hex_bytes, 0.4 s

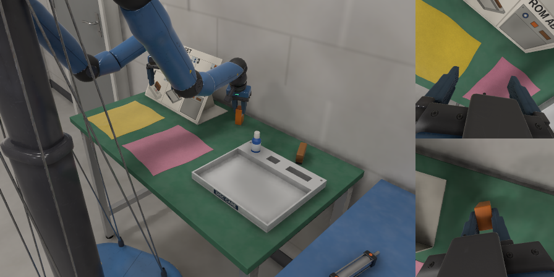R 134 695 1344, 11 96 27, 93 0 -36, 27. L -196 583 1365, 0 100 0, 92 0 -39, 94. Base. Camera 766, 0 53 85, 100 1 0

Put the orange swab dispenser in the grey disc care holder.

93699363F84B801709CBB800800800800800800000800800800
